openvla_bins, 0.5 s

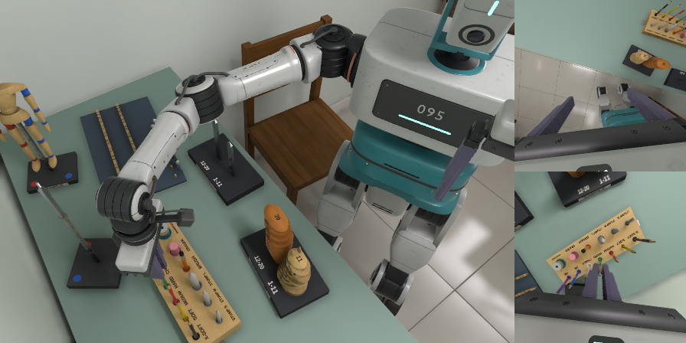R -200 198 786, 0 60 80, -7 79 -60, 10. L 330 56 543, 0 60 80, -86 -41 31, 128. Base. Camera 884, 0 -60 -80

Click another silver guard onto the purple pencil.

128 121 120 128 128 128 43 128 128 128 128 128 128 255 128 128 128
